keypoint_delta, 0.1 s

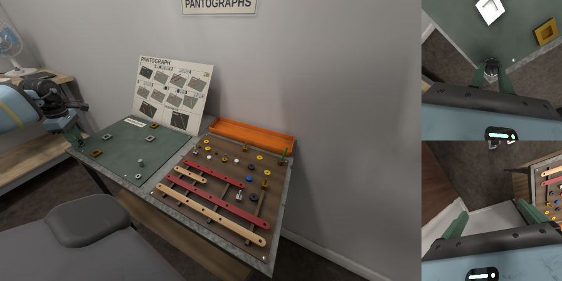R 302 187 5, 0 100 0, -83 0 57, 110. L -538 394 483, 1 100 0, 21 0 -98, 29. Base. Head 34 39. Camera 415, 0 63 78, 100 0 0

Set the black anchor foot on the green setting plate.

L500500500502500489498500511 B500500500
